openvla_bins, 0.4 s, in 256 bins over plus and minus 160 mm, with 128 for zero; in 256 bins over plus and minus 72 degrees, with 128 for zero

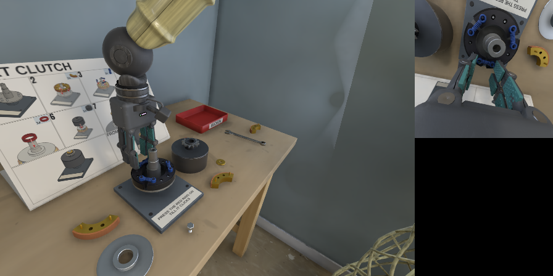R -167 41 474, -9 86 50, -61 35 -71, 36. Camera 375, 10 -86 -50

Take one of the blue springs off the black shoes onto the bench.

127 115 116 128 128 128 78
